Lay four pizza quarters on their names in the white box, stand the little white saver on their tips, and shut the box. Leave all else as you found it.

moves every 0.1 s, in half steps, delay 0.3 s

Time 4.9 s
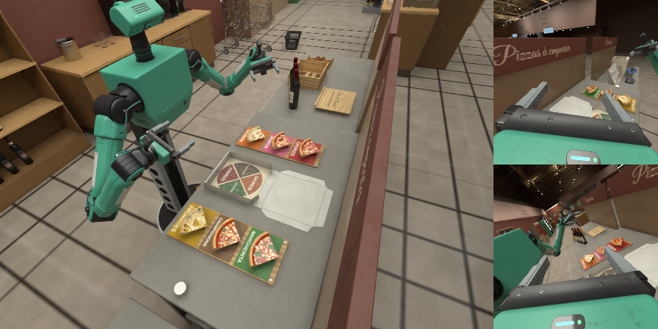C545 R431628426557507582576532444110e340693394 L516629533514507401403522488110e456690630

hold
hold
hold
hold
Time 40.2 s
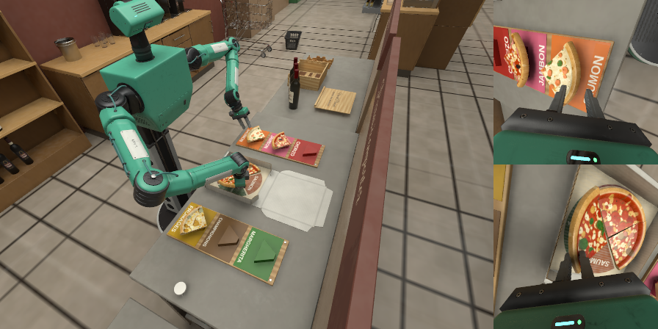C545 R478729444496597523494477597016e412643376 L490726560537591480419542542037e468637655

hold
R496498497
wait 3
R496506497498500501500
R496518496
R496530496
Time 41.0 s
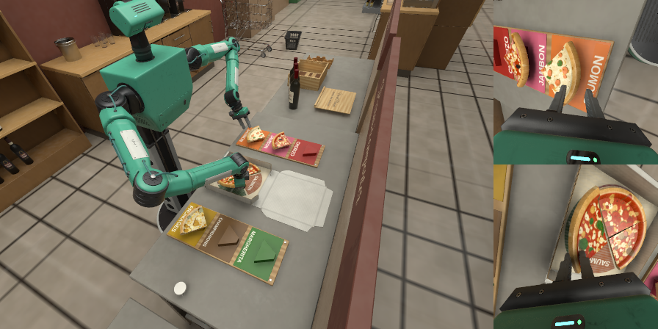C545 R477729443496597523494477597016e412643376 L490726560537591480419542542037e468637655

R495536494
R496536496
R496532497
R498526501
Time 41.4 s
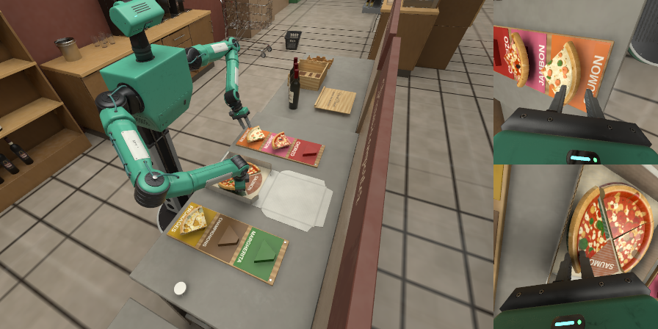C545 R477734443495597522494478597016e412645376 L490726560537591480419542542037e468637655

R498524501
R498518501
R498512501497500499507
R498506501
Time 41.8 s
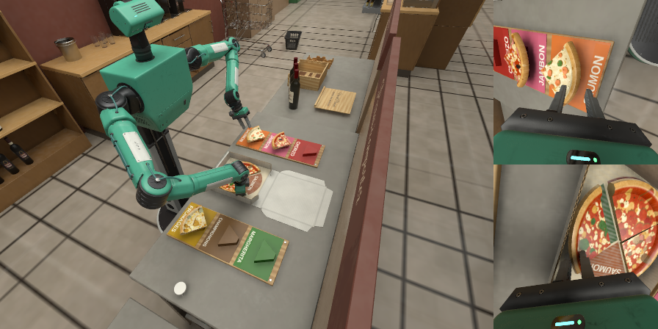C545 R477741442495597522494477597017e412648378 L490726560537591480419542542037e468637655

hold
hold
hold
hold
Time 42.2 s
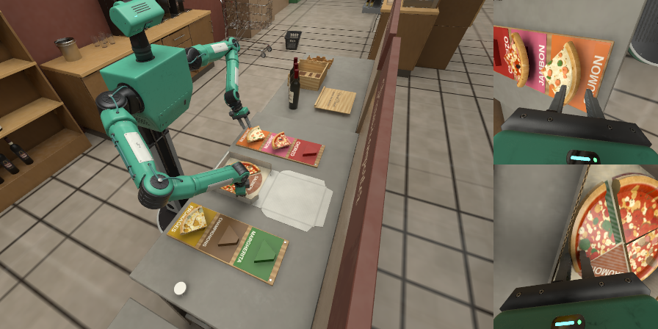C545 R477744443495598521494478597018e413650379 L490726560537591480419542542037e468637655

R497496504500500500510
R498494505500500500508
hold
R497496499
R496486497
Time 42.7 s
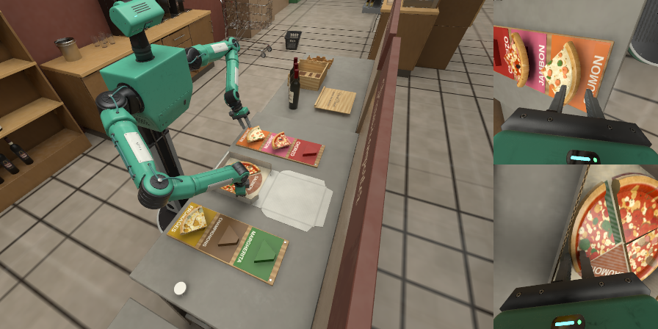C545 R477743443495598521494478597020e413650379 L490726560537591480419542542037e468637655

R499470494
R501446488
R499428480500504500500
R489432470500520500500e475458472
